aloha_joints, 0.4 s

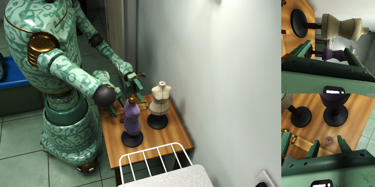R joints 82 34 -127 126 70 -118 10, 371 -231 72, 45 -39 -80, -65 -76 1, 59. L joints 33 4 -58 75 -69 13 -14, 489 -170 135, 44 -90 -6, -11 -12 99, 110. Torso joints 314. Base. Camera 428 -1039 1093, 4 68 -74, 100 -3 3
[0.574, 0.065, -1.007, 1.303, -1.200, 0.219, -0.251, 1.00, 1.431, 0.596, -2.210, 2.196, 1.216, -2.059, 0.170, 0.53, 0.314, 0.000, 0.000, 0.000]

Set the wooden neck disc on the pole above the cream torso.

[0.576, 0.066, -1.010, 1.306, -1.200, 0.215, -0.245, 1.00, 1.322, 0.595, -2.193, 2.049, 1.053, -1.936, 0.059, 0.53, 0.314, 0.000, 0.000, 0.000]
